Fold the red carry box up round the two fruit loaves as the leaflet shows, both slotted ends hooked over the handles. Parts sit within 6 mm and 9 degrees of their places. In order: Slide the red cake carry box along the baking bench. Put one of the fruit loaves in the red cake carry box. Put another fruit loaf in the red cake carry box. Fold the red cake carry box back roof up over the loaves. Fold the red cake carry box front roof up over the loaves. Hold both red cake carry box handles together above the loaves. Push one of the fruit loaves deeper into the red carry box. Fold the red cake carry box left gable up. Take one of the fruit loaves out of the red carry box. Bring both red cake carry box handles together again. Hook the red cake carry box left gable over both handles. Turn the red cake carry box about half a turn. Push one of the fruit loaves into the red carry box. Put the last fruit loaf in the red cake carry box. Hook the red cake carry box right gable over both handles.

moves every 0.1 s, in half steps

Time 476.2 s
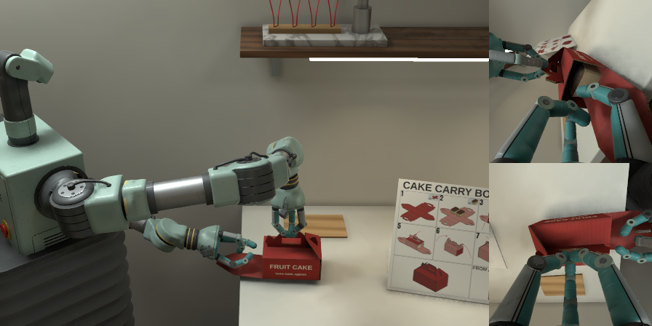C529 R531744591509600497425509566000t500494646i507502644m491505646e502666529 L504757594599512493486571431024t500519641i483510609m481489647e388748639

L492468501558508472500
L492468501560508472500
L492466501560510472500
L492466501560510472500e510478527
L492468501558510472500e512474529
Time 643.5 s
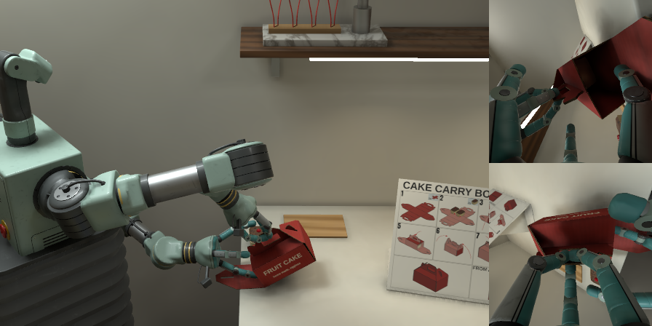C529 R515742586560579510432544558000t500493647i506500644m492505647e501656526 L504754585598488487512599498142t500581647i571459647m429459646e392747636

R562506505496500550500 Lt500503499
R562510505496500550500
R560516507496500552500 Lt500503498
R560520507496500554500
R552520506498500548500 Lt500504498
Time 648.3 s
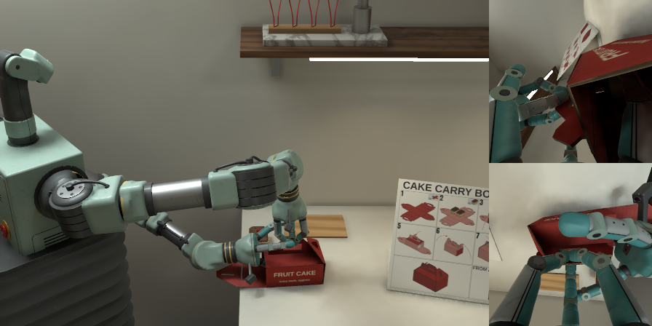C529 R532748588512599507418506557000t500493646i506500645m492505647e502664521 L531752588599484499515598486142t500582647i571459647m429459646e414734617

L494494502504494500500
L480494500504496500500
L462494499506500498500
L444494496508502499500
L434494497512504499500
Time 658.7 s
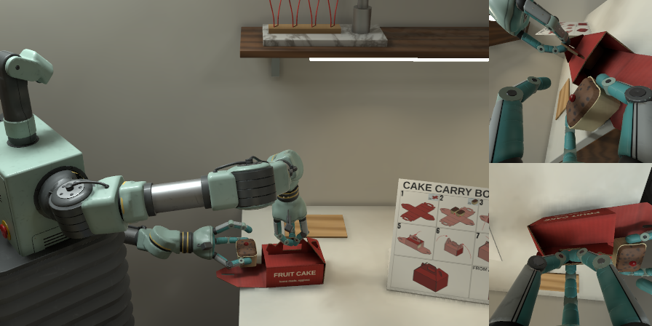C529 R532748588512599507418506557000t500493646i506500645m492505647e502664521 L501758598599507508503550414083t500553647i537479647m455473647e379757627

L508498426500498500500m505504500e523506438
L515502439t500497500i501499500m504504500e526500446
L519504457i502499500m503503500
L518506473
L511502485i501500500
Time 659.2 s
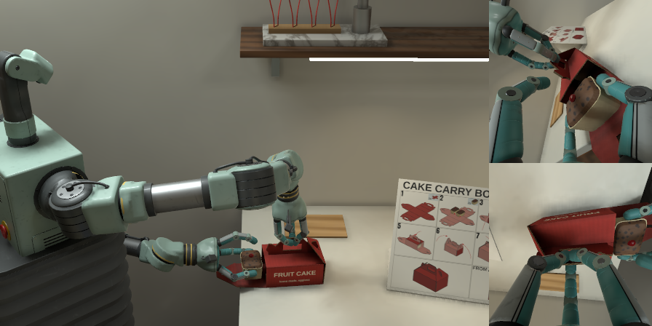C529 R532748588512599507418506557000t500493646i506500645m492505647e502664521 L504759588599507509504550414084t500553647i538478647m454472647e383758616

L504500494t500495500i499501500m506505500
Lm506505499
hold
Li499501499
hold
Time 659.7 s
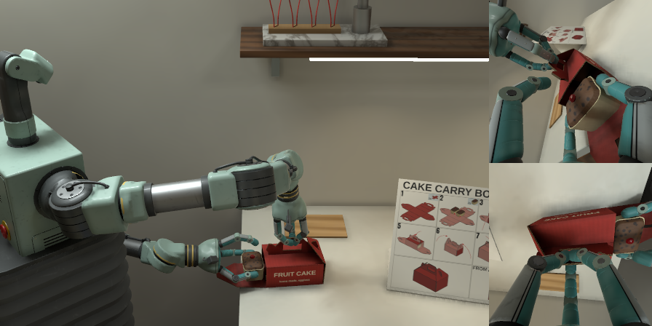C529 R532748588512599507418506557000t500493646i506500645m492505647e502664521 L505760587599507508504550414082t500553647i536479646m455473646e384758615

Lt500496500i501499500m504504500
L498496500t500497500m503503500
L502498500i502498501
L506502500m503503500
L510504501t500495500i499501500m505504500
L508506501m506505500
L504506502
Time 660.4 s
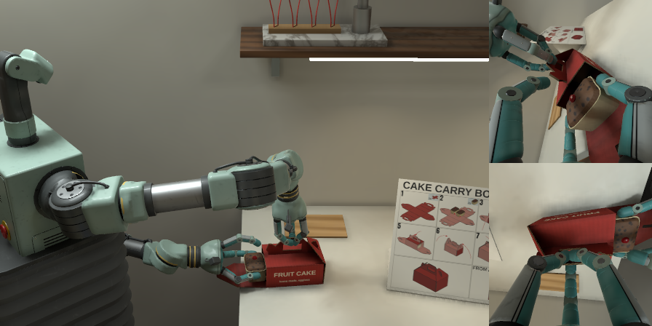C529 R532748588512599507418506557000t500493646i506500645m492505647e502664521 L507761587599507508504550414083t500553647i537478647m454472647e385757614

L500508502i499501500
L498506502
Lt500496500i501500500m504504500
Lt500497500i501499500
Li502499500m503503500
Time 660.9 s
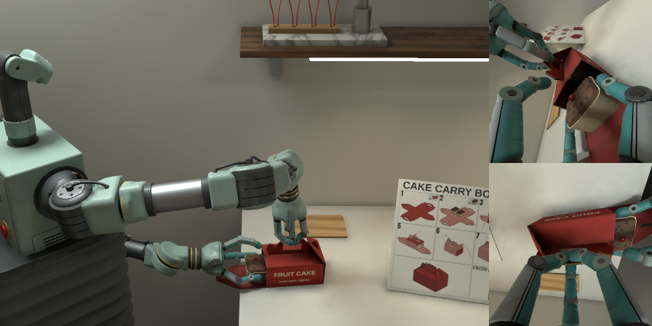C529 R532748588512599507418506557000t500493646i506500645m492505647e502664521 L507762587599507508504550414083t500553647i537479646m455472647e385757614

hold
hold
L498498500i499500500m504504500
Lt500499499i503498500m501503500
Lt500505500i510494501m496500500
Lt500508500i515491500m492498500
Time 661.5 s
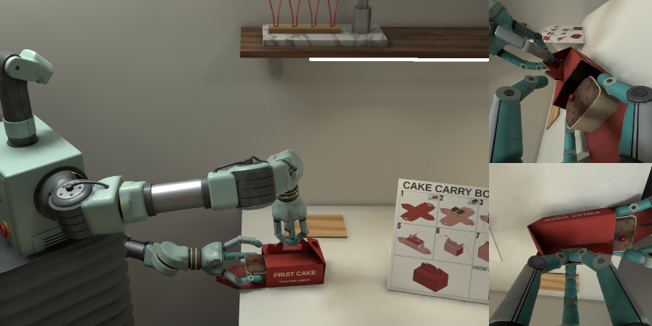C529 R532748588512599507418506557000t500493646i506500645m492505647e502664521 L507762587599507508504550414092t500556647i544475647m452471647e385757614

Lt500508500m492497500
Lm493497500
Lt500502500i503498500m497499500
Lm500500499
Lm501500500
Lm501500500
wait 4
L496496500
L488494501500500504500
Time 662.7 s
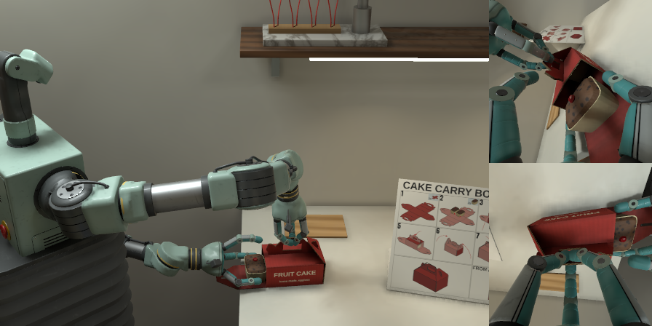C529 R532748588512599507418506557000t500493646i506500645m492505647e502664521 L507762587599507508504550414108t500562647i554469647m446469647e385757614

L480492500499500508500
L466490497497500512500
L458488497499500518500
L450492494498500522500e484504521
L450496496498500526500
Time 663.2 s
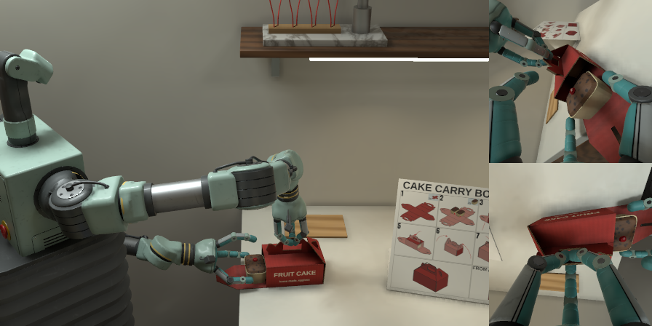C529 R532748588512599507418506557000t500493646i506500645m492505647e502664521 L501761587598516509499549413108t500562647i554469647m446469647e382759616

L456500497498500524500
L464502495498500520500
L476500496499500514500
hold
L494498500
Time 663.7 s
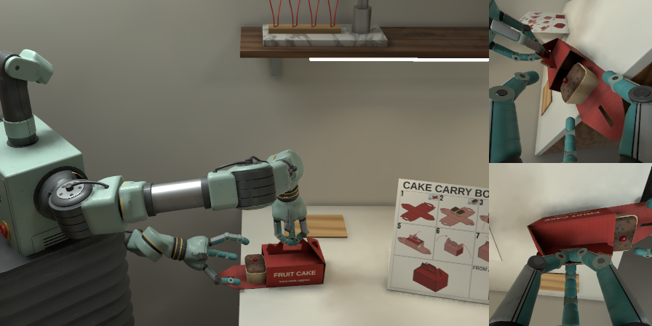C529 R532748588512599507418506557000t500493646i506500645m492505647e502664521 L495762586595529508493548413108t500562647i554469647m446469647e380759618

hold
hold
hold
hold
hold
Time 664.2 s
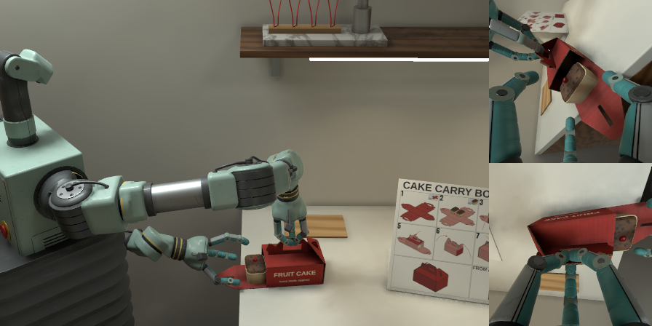C529 R532748588512599507418506557000t500493646i506500645m492505647e502664521 L495763586595530508493548412108t500562647i554469647m446469647e380759617

L498498502
hold
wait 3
Lt500477500i482510500m518511500
Lt500473500i484509501m516510501
Lt500475500i483510500m515509501
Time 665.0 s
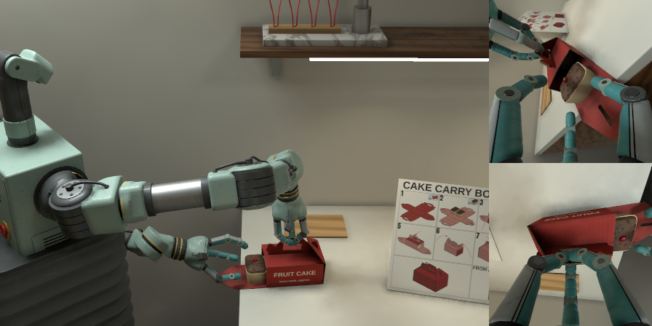C529 R532748588512599507418506557000t500493646i506500645m492505647e502664521 L495763586595530508493548412073t500540647i540476648m460477647e380759618

Lt500482499i482511497m513507501
Li482511496m513507500
Li482510494m513507499
Li483510493m512507499
Li484509492
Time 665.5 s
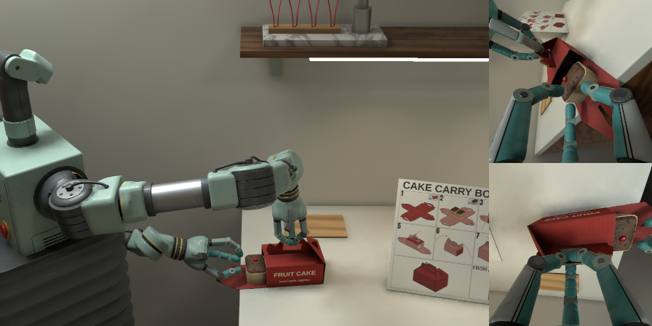C529 R532748588512599507418506557000t500493646i506500645m492505647e502664521 L495763586595530508493548412031t500527647i515491641m477487647e380759618

Li485509490
Li485509489
Li486508488
Li487507487
Li488507486
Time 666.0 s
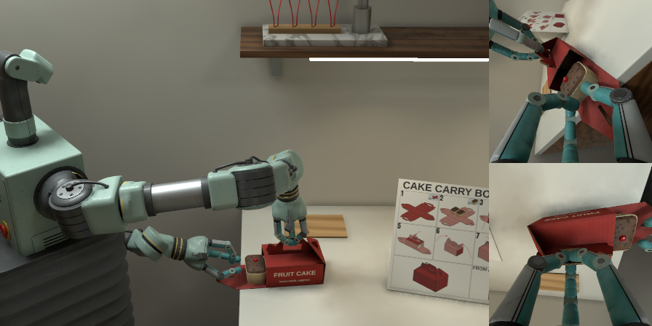C529 R532748588512599507418506557000t500493646i506500645m492505647e502664521 L495763586595530508493548412020t500527646i495503626m480489647e380759618

Li490506485
L498498500i491505487
L500502498502498500500e508496499
L502508496506494500500e514494495
L506518494512488501500t500495497i499501498e523492488
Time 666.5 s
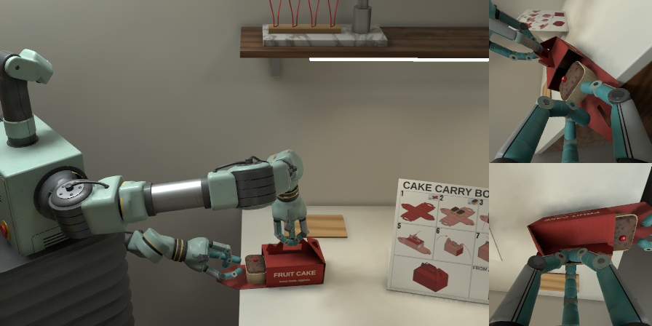C529 R532748588512599507418506557000t500493646i506500645m492505647e502664521 L495764586595530511494549413029t500527646i483509609m481489647e380759617

L510524495516484501500e529488482
L510524497516484501500t500496497e532488480
L508518497512486501500t500497497e527488482
L502510498508492501500t500497497
hold
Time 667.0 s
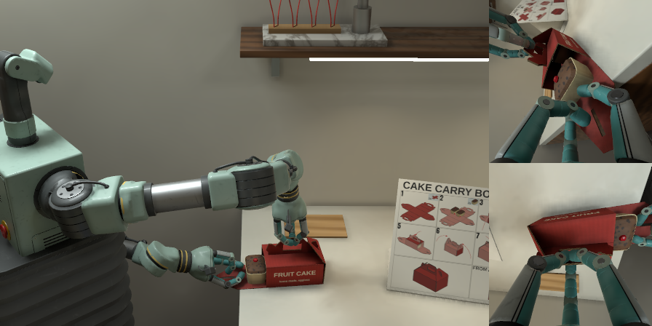C529 R532748588512599507418506557000t500493646i506500645m492505647e502664521 L497768586593529522502557418025t500520641i483510608m481489647e385757614

hold
L498498500
hold
hold
hold
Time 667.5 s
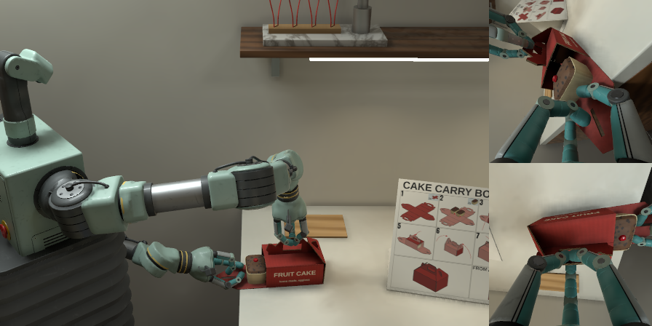C529 R532748588512599507418506557000t500493646i506500645m492505647e502664521 L497769586593529522502557418024t500519641i483510608m481489647e385757614

hold
hold
hold
hold
hold
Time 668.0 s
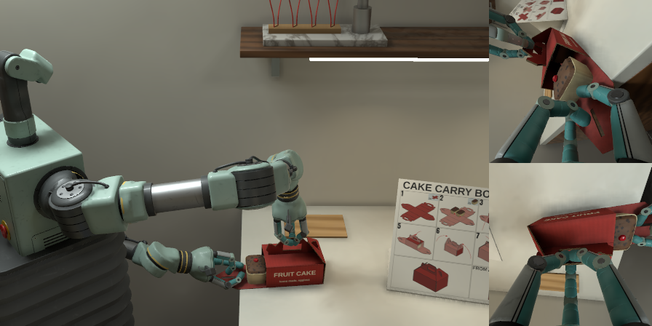C529 R532748588512599507418506557000t500493646i506500645m492505647e502664521 L497768586593529522502557418024t500519641i483510608m481489647e385757614

hold
hold
hold
hold
hold
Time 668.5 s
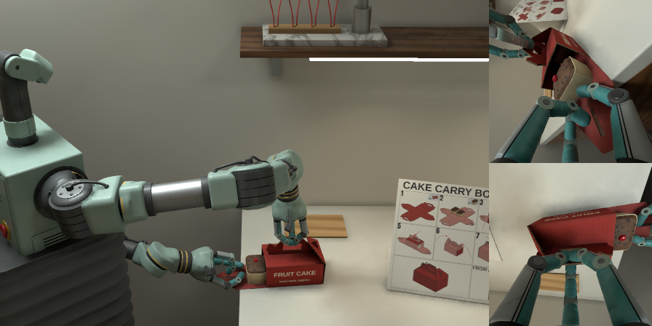C529 R532748588512599507418506557000t500493646i506500645m492505647e502664521 L497769586593529522502557418024t500519641i483510608m481489647e385757614

hold
hold
hold
hold
hold
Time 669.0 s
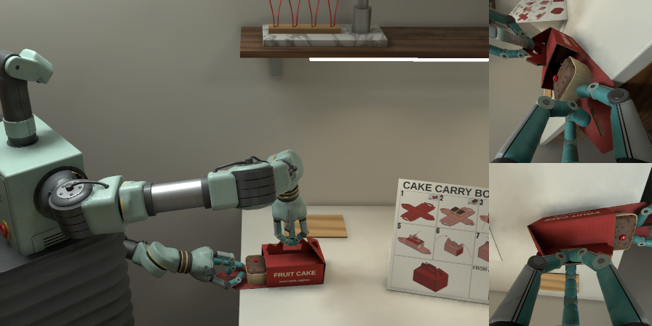C529 R532748588512599507418506557000t500493646i506500645m492505647e502664521 L497769586593529522502557418024t500519641i483510608m481489647e385757614

hold
hold
hold
Le513492511
Le520486522
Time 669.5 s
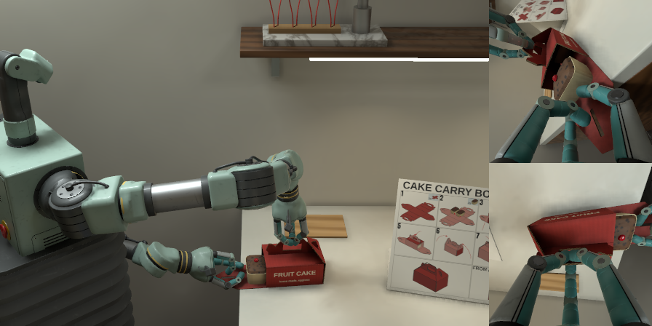C529 R532748588512599507418506557000t500493646i506500645m492505647e502664521 L497769585593529522502557418024t500519641i483510608m481489647e386757614

L498498502500498500500e526482526
R496496500 L502498498498496500500e521488508
R494496500498500496500 L506498496498494500500e515494485
R490494499500500494500 L508498495
R488492499501500492500 L510498497498496500500
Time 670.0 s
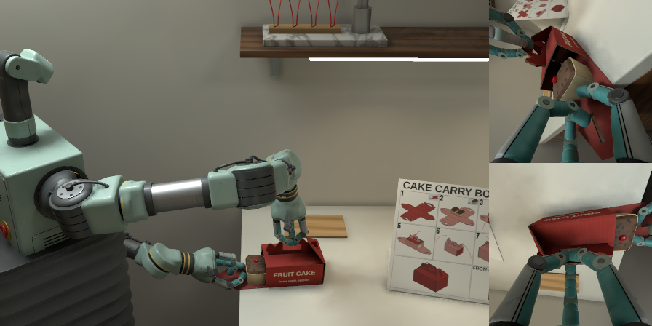C529 R532748588514599507418508557000t500493646i506500645m492505647e502664521 L499769585592529524504557418024t500519641i483510608m481489647e389755615

R486490499501500492500 L508498497
R486490499501500492500 L508500499
R488490499500500494500
R490492499500500494500 L504498502
hold
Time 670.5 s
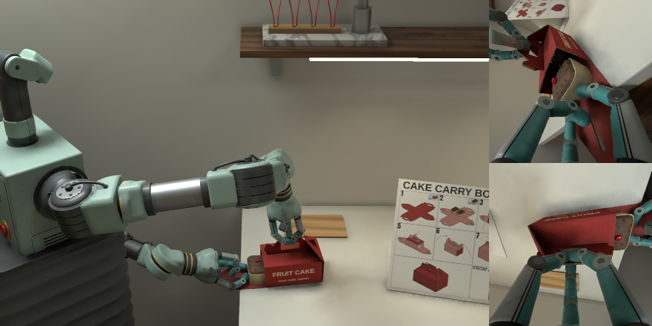C529 R530746588519598507418511557000t500493646i506500645m492505647e502663520 L500769585592529525504556417024t500519640i483510608m481488647e390755613

hold
hold
hold
hold
hold
R494496500
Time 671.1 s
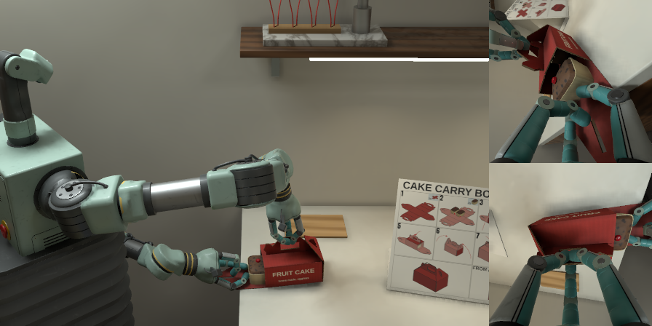C529 R530746588519598507418512557000t500493646i506500645m492505647e502662520 L501769585592529525504556417024t500519640i483510608m481488647e390755613

hold
hold
hold
R496496500
hold
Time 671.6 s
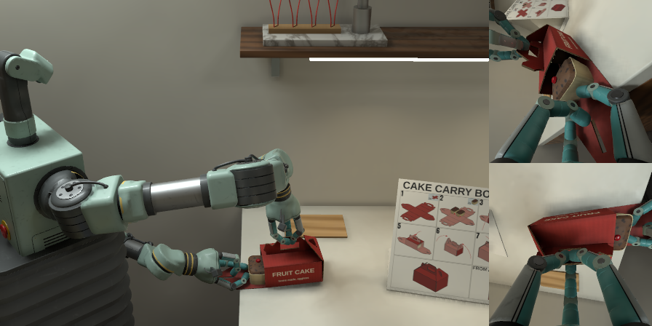C529 R530746588519598507418512557000t500493646i506500645m492505647e502662520 L501769585592529525504556417024t500519640i483510608m481489647e390755613

hold
hold
hold
hold
hold
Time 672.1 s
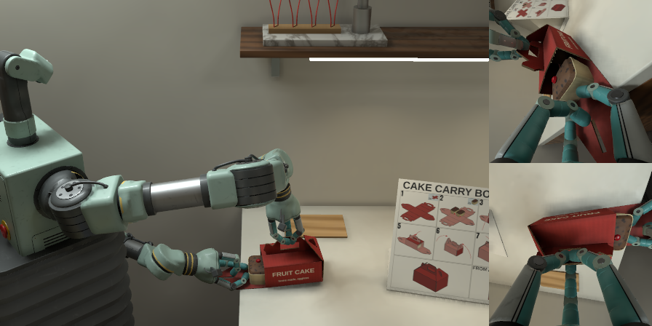C529 R530746588519598507418512557000t500493646i506500645m492505647e502662520 L501769585592529525504556417024t500519640i483510608m481489647e390755613

R496496500
hold
hold
hold
hold
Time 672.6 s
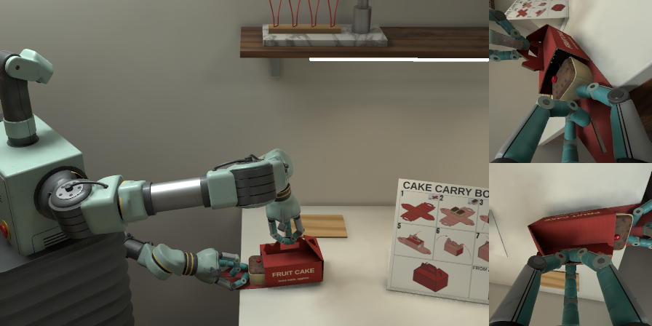C529 R530746588519598507418512557000t500493646i506500645m492505647e502662520 L501769585592529525504556417024t500519640i483510608m481489647e390755613

hold
hold
hold
hold
hold
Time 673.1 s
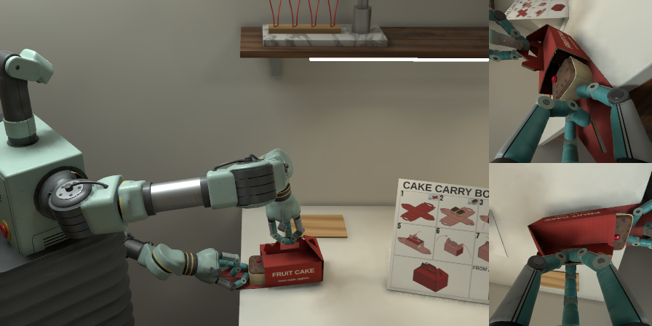C529 R530746588519598507418512557000t500493646i506500645m492505647e502662520 L501769585592529525504556417024t500519640i483510608m481489647e390755613

hold
hold
hold
hold
hold
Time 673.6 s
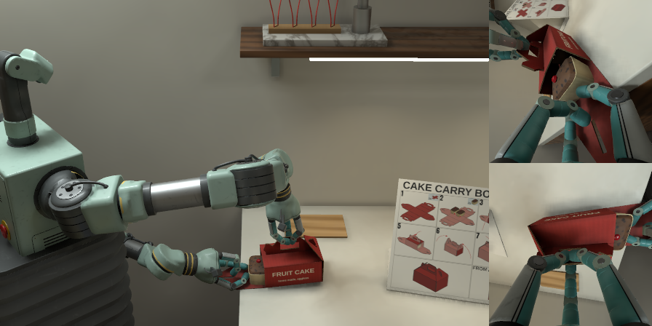C529 R530746588519598507418512557000t500493646i506500645m492505647e502662520 L501769585592529525504556417024t500519640i483510608m481489647e390755613

hold
hold
hold
hold
hold
hold
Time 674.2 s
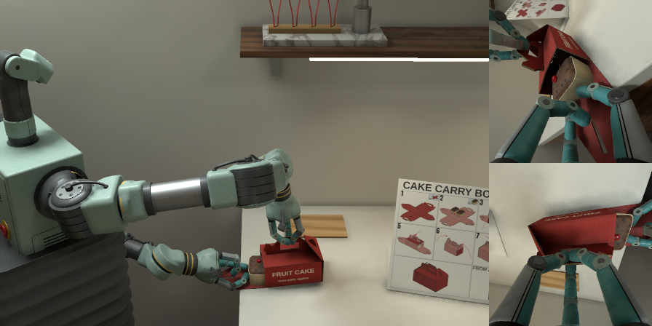C529 R530746588519598507418512557000t500493646i506500645m492505647e502662520 L501769585592529525504556417024t500519640i483510608m481489647e390755613

hold
hold
hold
hold
hold
hold
